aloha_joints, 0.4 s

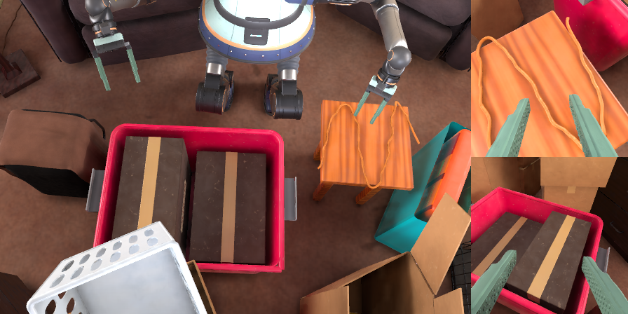R joints -31 28 63 136 -92 81 -28, 318 -387 698, 77 33 -55, 38 -92 -2, 80. L joints -45 32 41 131 64 -74 149, 276 390 532, 46 -21 -86, -43 -90 -1, 47. Torso joints 46. Camera 953 -19 1809, -36 -1 -93, -8 100 2
[-0.778, 0.567, 0.720, 2.278, 1.123, -1.290, 2.606, 0.59, -0.538, 0.481, 1.101, 2.381, -1.612, 1.416, -0.488, 1.00, 0.046]

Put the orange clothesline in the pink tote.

[-0.756, 0.438, 0.712, 2.264, 0.960, -1.291, 2.716, 0.56, -0.538, 0.483, 1.103, 2.382, -1.610, 1.417, -0.485, 1.00, 0.045]
